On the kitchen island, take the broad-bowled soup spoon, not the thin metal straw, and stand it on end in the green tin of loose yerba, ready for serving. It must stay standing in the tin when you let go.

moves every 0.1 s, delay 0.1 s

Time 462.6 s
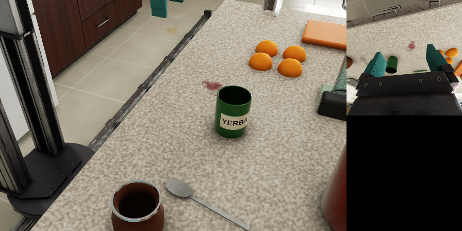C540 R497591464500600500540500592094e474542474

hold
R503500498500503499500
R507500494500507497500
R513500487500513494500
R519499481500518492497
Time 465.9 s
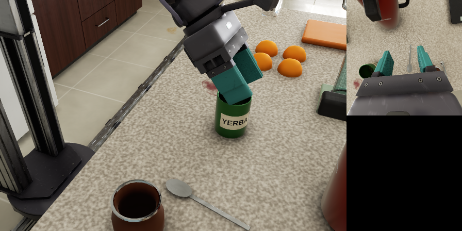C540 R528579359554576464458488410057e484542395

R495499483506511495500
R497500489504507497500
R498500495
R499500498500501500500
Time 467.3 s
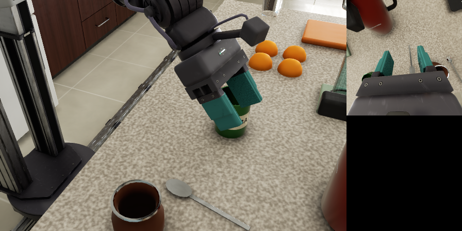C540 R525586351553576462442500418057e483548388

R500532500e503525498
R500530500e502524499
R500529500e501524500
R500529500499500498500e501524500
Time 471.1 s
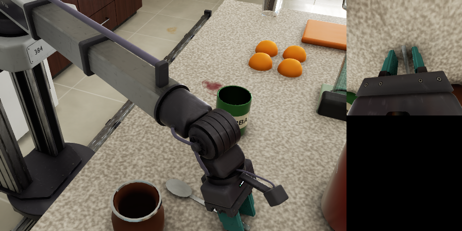C540 R531644344530593478441500419035e500598374

hold
hold
hold
hold
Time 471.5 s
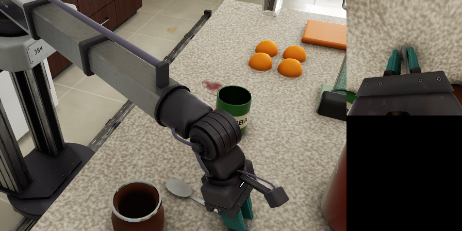C540 R531644344529593479441500419016e500598373

hold
hold
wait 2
R500498499
R500492499e500492499
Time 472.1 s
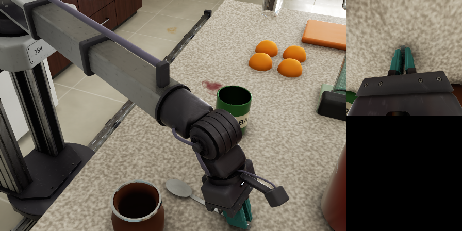C540 R531644345529593479441500419009e500598373

R500483500e500483500
R500475500e500478500
R500470500e499475501
R500469500e498475501
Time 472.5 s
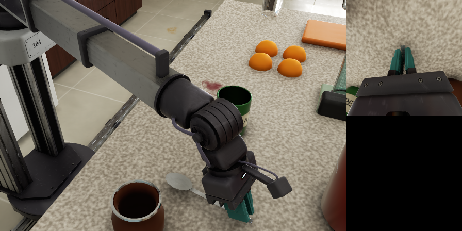C540 R531637344529593479441500419009e500593373

R500470500501500501500e499475501
R500472500e501476499
R500478500e502477498
hold
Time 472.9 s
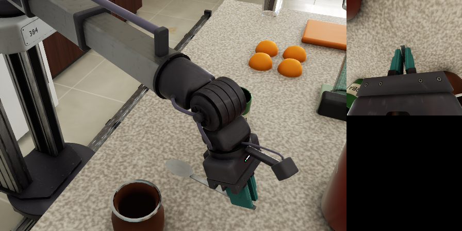C540 R531627344530593479441500419009e500583373

hold
hold
hold
hold
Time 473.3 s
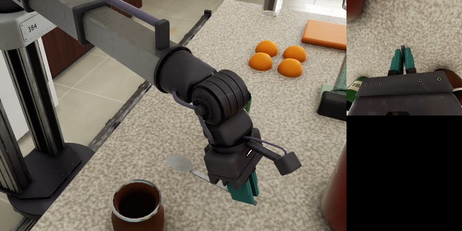C540 R531625344529593479441500419009e500579373

R502498502498499497500
R505495504496498494500
R509491507493496490500
R511487510491495487500
R512484512490494485500
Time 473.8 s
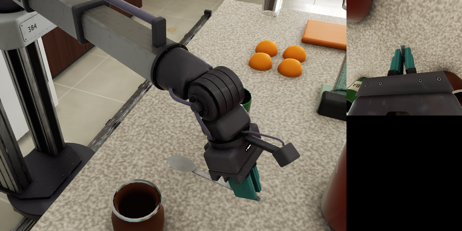C540 R533623346536590476444500417009e498579376

R512481514490494484500
R512480515490494483500
R512478517490494483500
R511477518491493483500
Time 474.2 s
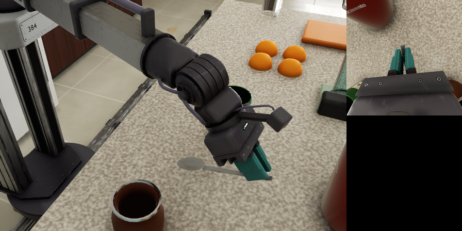C540 R537617351556576468451500413009e493579385

R511475520492493483500
R510474521492494483500
R510473523492494483500
R509472525493494483500
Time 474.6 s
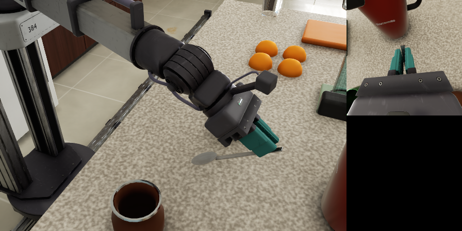C540 R541608358574558466458500409009e488580393

R508471527493494483500
R506469529493493482500
R506468531494493482500
R505468534494493482500
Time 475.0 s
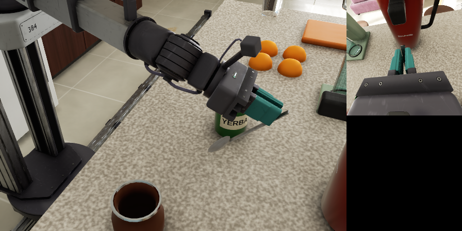C540 R544597369588535468466500406009e484580402

R504468538494494481500
R502468542494494481500
R501468546495494481500
R500470549496494483500
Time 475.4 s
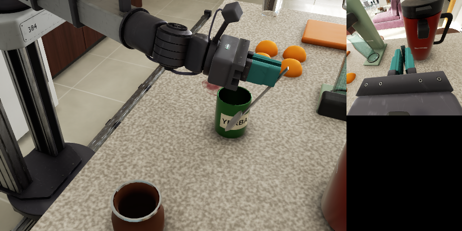C540 R546585383596511473473500404009e481580413

R499473551497494485500
R499479546497495489500
R499486538498497493500
R499492528499498496500
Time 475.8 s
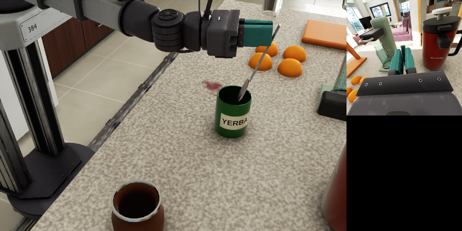C540 R545575402598491480480500402009e479580427

R499496519
R500498510
hold
R500500500500500500500
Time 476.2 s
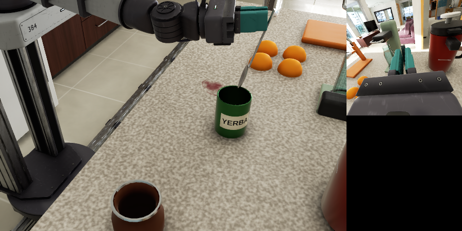C540 R545573410597487482481500402009e478579434

R500500500
hold
R500501500
R500507500e500507500
R500514500e500515500
R500523500e500521500
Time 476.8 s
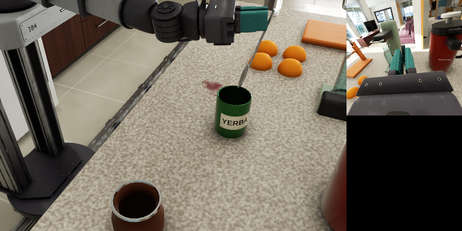C540 R545574410597488482481500402009e478580434

R500528500e500524500
R500531500e500525500
R500530500e500525500
R500528500e500524500
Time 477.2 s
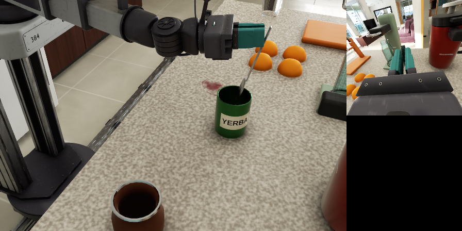C540 R545583410598489482481500402009e478589434

R500527500e500524500
R500528500e500524500
R500527500e500524500
R500527500e500524500
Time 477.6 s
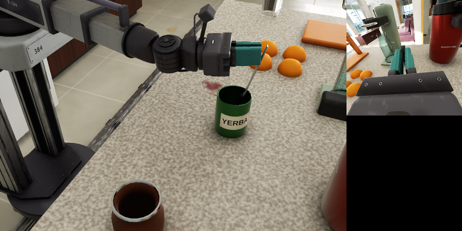C540 R545594410598489482481500402009e478599434

R500523500e500524500
R500517500e501521500
Re500511500
R500501500500500499500
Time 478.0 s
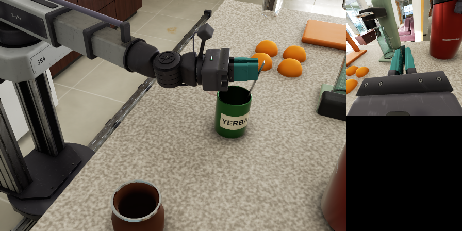C540 R545603410598488482481500402009e478609434

hold
hold
hold
R500500500500500500519
